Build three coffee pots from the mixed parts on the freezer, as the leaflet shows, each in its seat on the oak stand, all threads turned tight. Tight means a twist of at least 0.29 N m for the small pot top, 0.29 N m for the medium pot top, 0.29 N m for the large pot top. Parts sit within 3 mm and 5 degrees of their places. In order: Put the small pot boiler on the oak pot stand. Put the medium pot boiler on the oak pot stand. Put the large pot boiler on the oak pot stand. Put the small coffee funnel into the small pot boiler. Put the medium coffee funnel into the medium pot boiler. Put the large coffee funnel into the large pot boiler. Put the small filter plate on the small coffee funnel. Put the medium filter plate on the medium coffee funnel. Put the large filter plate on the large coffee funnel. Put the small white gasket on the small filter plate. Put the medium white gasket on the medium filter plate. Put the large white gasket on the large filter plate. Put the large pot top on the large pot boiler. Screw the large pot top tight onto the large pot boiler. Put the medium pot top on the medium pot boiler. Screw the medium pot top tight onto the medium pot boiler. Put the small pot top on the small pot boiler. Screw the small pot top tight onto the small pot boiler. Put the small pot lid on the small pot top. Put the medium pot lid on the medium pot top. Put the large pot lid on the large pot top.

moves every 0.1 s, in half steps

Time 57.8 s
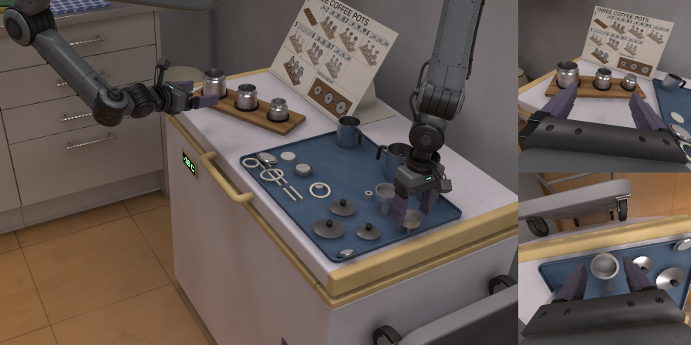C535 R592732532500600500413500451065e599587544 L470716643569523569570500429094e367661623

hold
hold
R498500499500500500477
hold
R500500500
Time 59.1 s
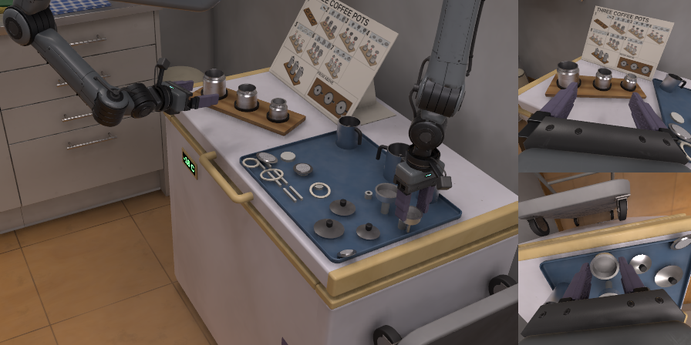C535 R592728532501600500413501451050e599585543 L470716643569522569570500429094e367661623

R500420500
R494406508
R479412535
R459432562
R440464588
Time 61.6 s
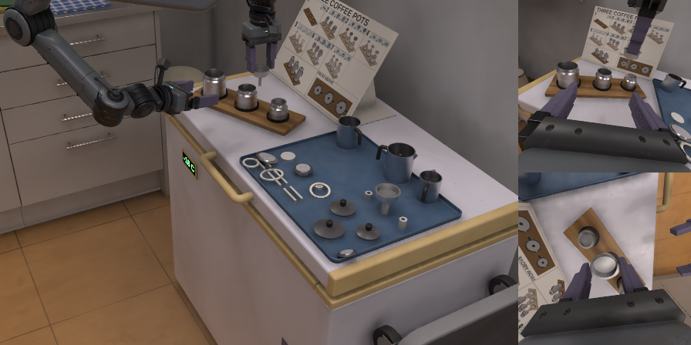C535 R506705660500600500413500451050e570606634 L470716643569522569570500429094e367661622

R442520585
R461538556
R480550527
R494544508
R500528503
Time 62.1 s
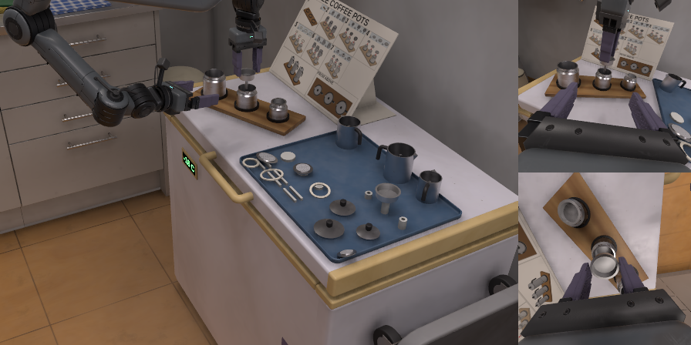C535 R498715671500600500413500451050e557612641 L470716643569522569570500429094e367661623

R502512501
hold
hold
hold
R501500498
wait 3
R500514500
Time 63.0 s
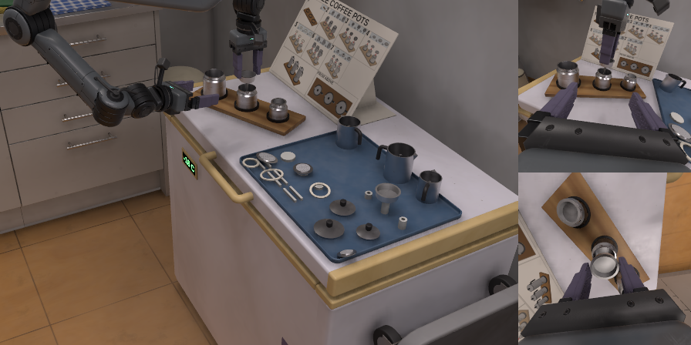C535 R499716671500600500413500451050e557613641 L470716643569522569570500429094e367661623

R501526498
R500530497
R500526500
R502524501
R502522501
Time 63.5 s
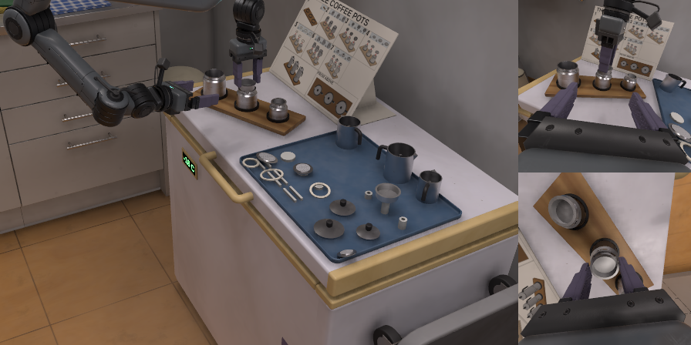C535 R499723671500600500413500451050e555617640 L470716643569522569570500429094e367661623

R500518500
R500514500
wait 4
R498502499500500500514
hold
hold
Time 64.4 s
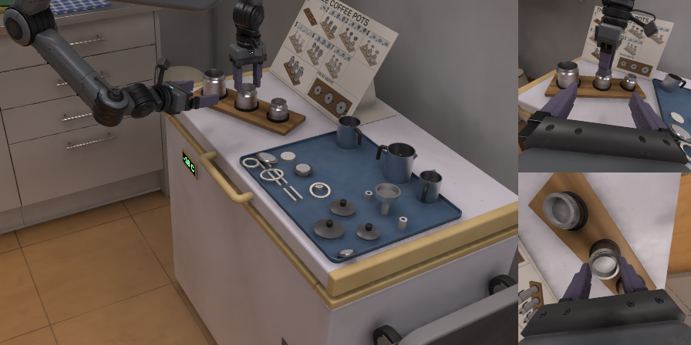C535 R499726671500600500413500451050e554619640 L470716643569522569570500429094e367661623

hold
hold
hold
R501486498e505486504
R504462495
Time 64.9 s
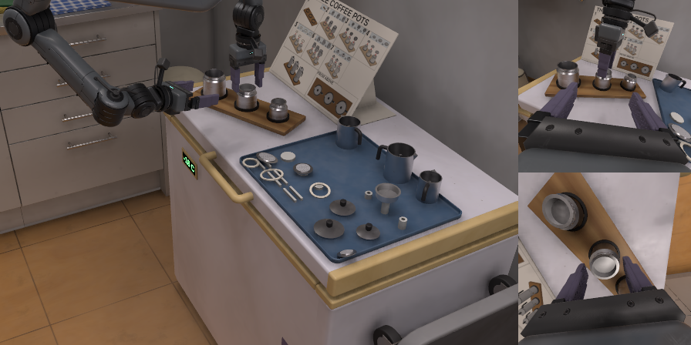C535 R499725670500600500413500451064e554618640 L470716643569522569570500429094e367661623

R519448477500500500509
R542448444
R560462415498500499500
R570482400e584482443
R574494395e587484430
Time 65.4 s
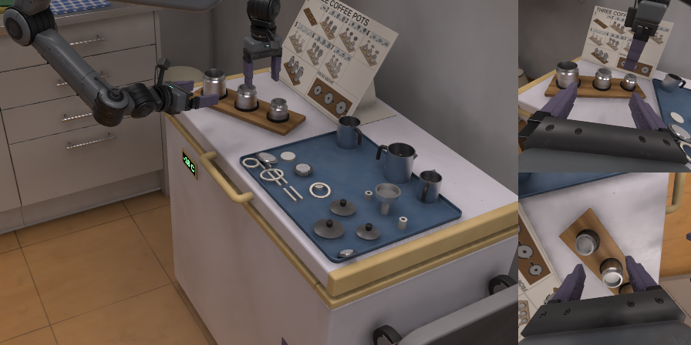C535 R511714653500600500413500451073e572611631 L470716643569522568570500429094e367661623

R575496394e583486418
R574496392e580484410
R574496392
R575496394
R575496394
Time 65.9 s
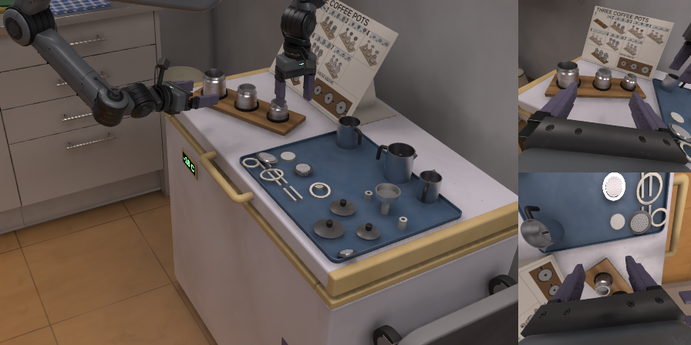C535 R532713623500600500413500451073e594606604 L470716643569523568570500429094e367661623

R574498392
R574496392
R574496392
R575496394
R575496394
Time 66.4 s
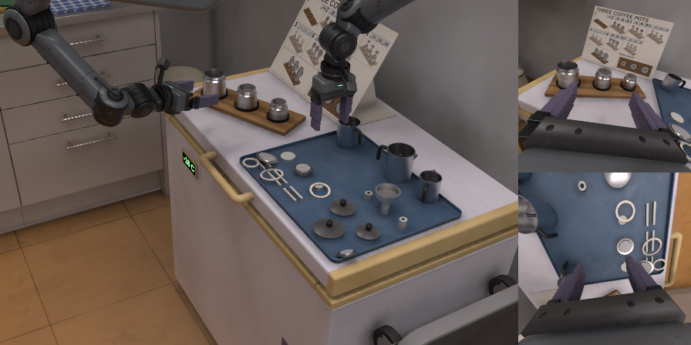C535 R551712596500600499413500451073e602595559 L470716643569523568570500429094e367661623

R574496395
R574496392
R575496394
R574500395
R568508403
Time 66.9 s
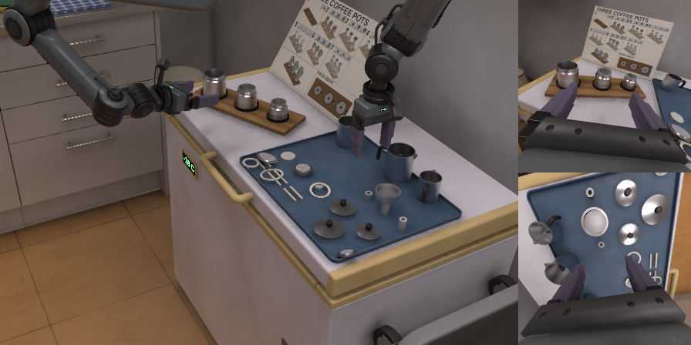C535 R574711564500600499413500451073e591577527 L470716643569522568570500429094e367661623

R554524423
R533542454e518508528
R515546482e532524550
R504536495e525524542
R501520498e514516524
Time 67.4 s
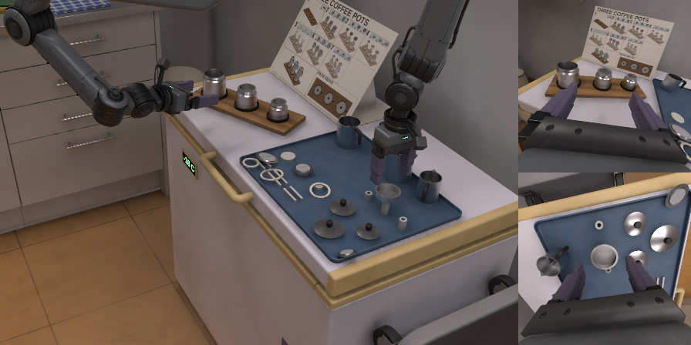C535 R582720552500600500413500451073e594578532 L470716643569522569570500429094e367661623

R501508498
R500502500
hold
hold
hold
R500514500
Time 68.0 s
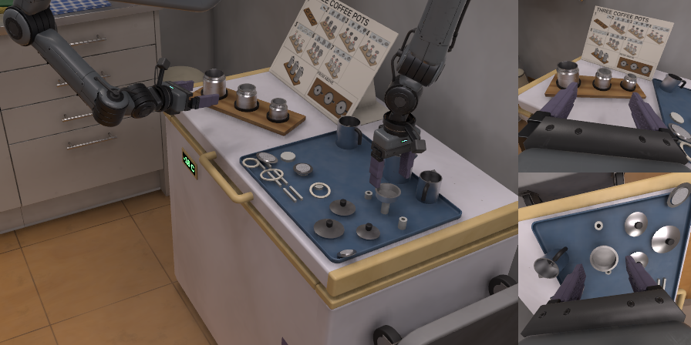C535 R582721552500600500413500451073e595579533 L470716643569522569570500429094e367661623

R502528501e516524534
R502530501e518524541
R500526500
R500520500
R500512500
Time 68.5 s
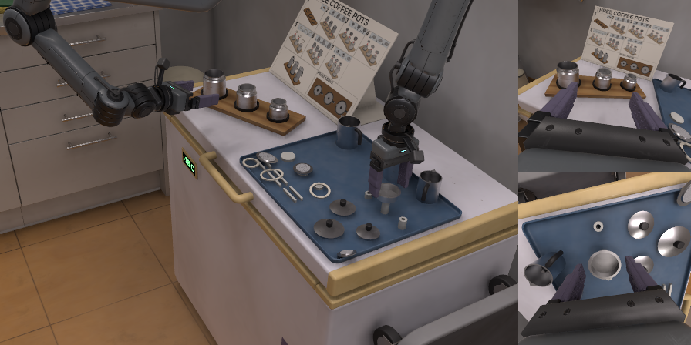C535 R582729552500600500413500451073e598585541 L470716643569522569570500429094e367661623

R500506500500502500500
hold
hold
R500500500500500500477
hold
hold
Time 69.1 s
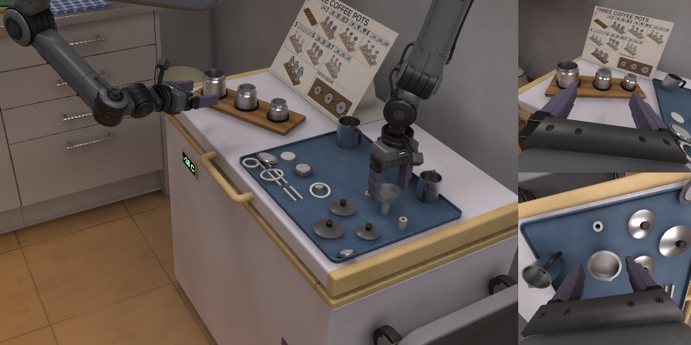C535 R582729552500600500412500452073e599586542 L470716643569522569570500429094e367661623

hold
hold
hold
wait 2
R498474499e496474492 Le501500498
R497446500
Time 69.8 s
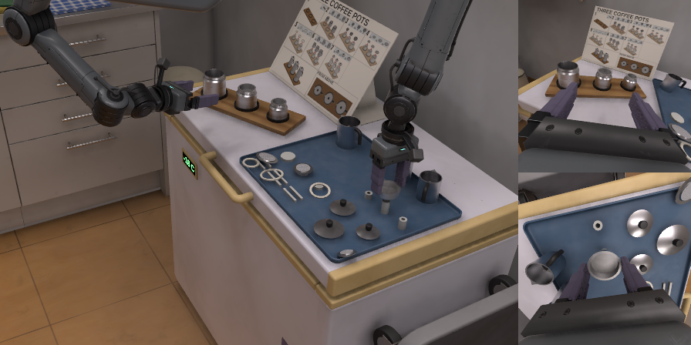C535 R582725552500600500412500452058e598584541 L470716643569522569570500429094e367661623

R488426514
R472420537
R448442566
R430470590
R420486602
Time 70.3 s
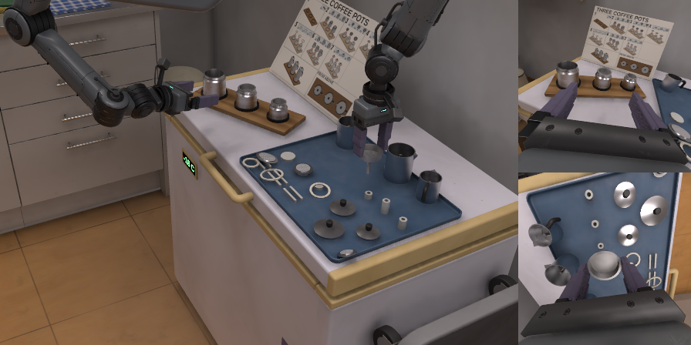C535 R569710568500600500412500452057e596575536 L470716643569522569570500429094e367661623

R418490601
R420492600
R421492601
R421490601
R421490601500498500500
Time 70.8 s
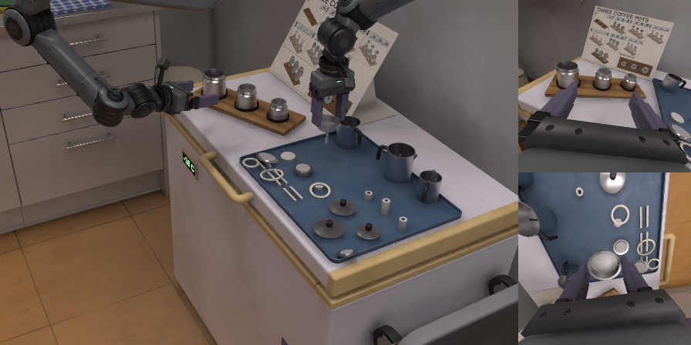C535 R547708596500600500412500452057e602597557 L470716643569522569570500429094e367661622

R420492600e491586646
R420492600e475570659
R422490599e458554657
R420490600e447534654
R420492600e435502657
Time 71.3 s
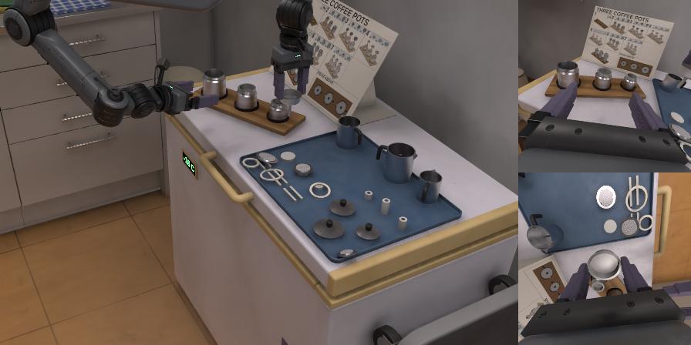C535 R527705622500600500413500451057e593614599 L470716643569522569570500429094e367661623

R420492600e426468654
R420490600e420452639
R420490600e415458614
R421490598e413478589
R421490598e416490570
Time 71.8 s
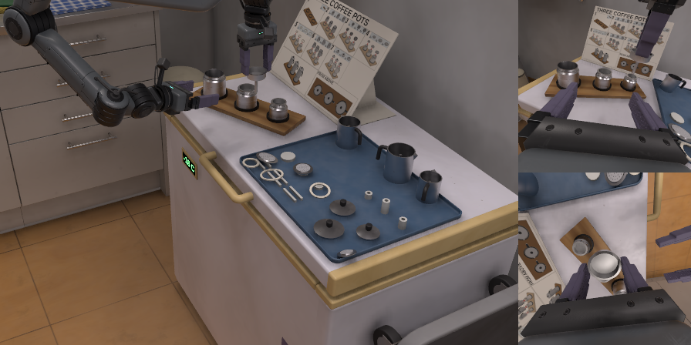C535 R503703652500600500413500451057e570605635 L470716643569522569570500429094e367661623

R420490600502500501500e411486564
R420490600e402472562
R421490601e400478552
R421492598e399490541
R431510583
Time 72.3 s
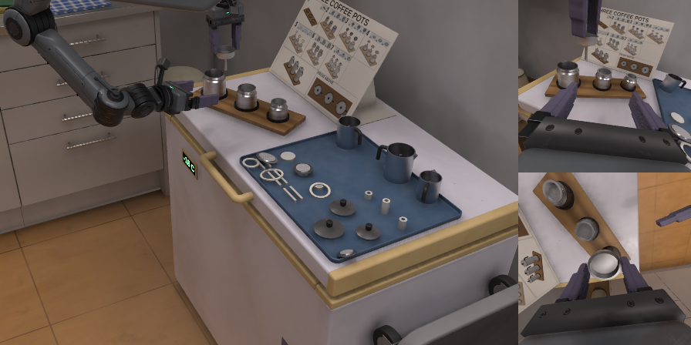C535 R480701680500600500413500451057e543601650 L470716643569522569570500429094e367661623

R445530569
R468548541
R487556518
R499548504
R502530501
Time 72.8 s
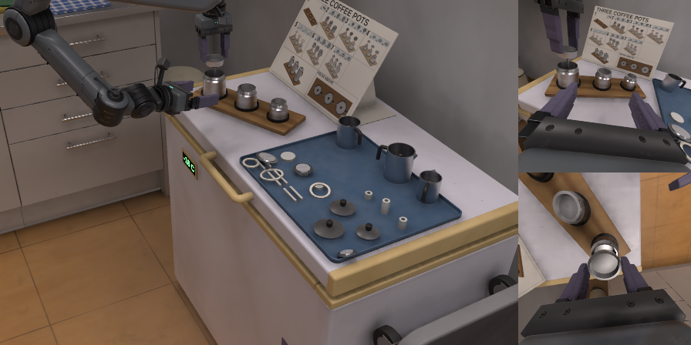C535 R474713688500600500413500451057e528608651 L470716643569522569570500429094e367661623

hold
R501504498
hold
hold
hold
R500512500
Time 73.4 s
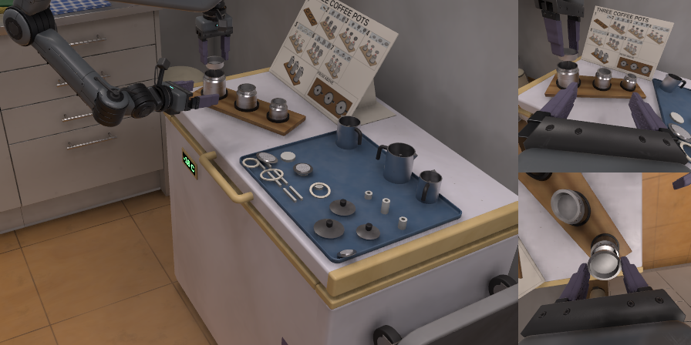C535 R474714688500600500413500451057e527609651 L470716643569522569570500429094e367661623

R497524500
R497528500
R500526500
R500524500
R500522500
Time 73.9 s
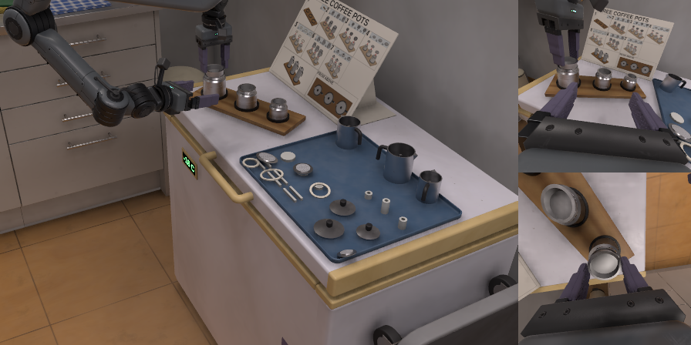C535 R474720688500600500413500451057e525613650 L470716643569522569570500429094e367661623

R500518500
R500514500
hold
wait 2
R500500500500500500515
hold
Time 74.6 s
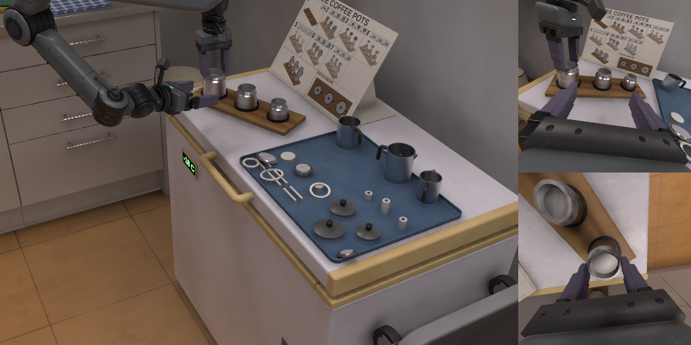C535 R474724688500600500413500451057e523615649 L470716643569522569570500429094e367661623

hold
hold
hold
hold
R500496500
